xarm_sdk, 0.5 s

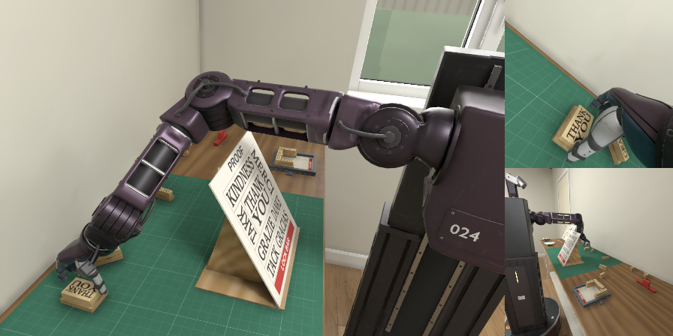R 324 -621 844, 0 1 -100, 18 -98 -1, 53, tips 13 -5 105, 13 84 105, 5 37 62, -8 34 56, -18 33 50. Base. Camera 589 -160 1363, -80 -36 -48, -44 89 7
arm.set_servo_cartesian([324.5, -620.5, 843.9, -179.6, -0.1, 10.5])
arm.set_gripper_position(554)
arm.move_thumb(12.9, -4.9, 104.8)
arm.move_index(13.2, 83.8, 105.4)
arm.move_middle(5.4, 36.8, 61.9)
arm.move_ring(-8.4, 33.6, 55.6)
arm.move_little(-18.2, 32.7, 50.3)
base.move(0.0, 0.0, 0.0)

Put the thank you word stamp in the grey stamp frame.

arm.set_servo_cartesian([324.7, -620.8, 827.1, -179.7, -0.1, 10.5])
arm.set_gripper_position(436)
arm.move_thumb(12.9, 2.3, 105.5)
arm.move_index(13.2, 74.7, 106.2)
arm.move_middle(5.3, 36.4, 59.8)
arm.move_ring(-8.3, 33.6, 53.0)
arm.move_little(-17.7, 33.3, 47.8)
base.move(-0.2, 0.1, 0.0)
